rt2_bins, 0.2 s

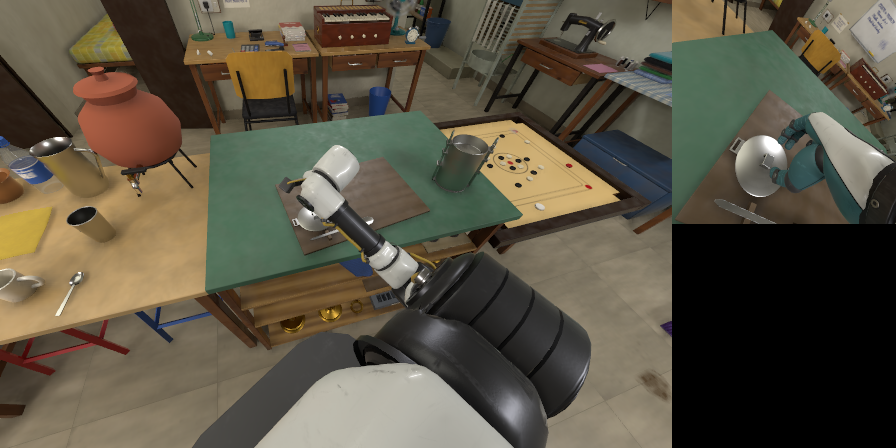R 446 -345 78, -1 0 -100, 94 -34 0, 36, tips 15 21 124, 23 72 125, 6 72 125, -10 40 66, -22 39 60. Base. Camera 73 -48 586, 43 -44 -79, -69 -73 4

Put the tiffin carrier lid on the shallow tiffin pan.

0 127 127 128 128 128 128 159 128 128 128 128 128 128 128 128 128 128 128 128 128 128 128 129 131 130
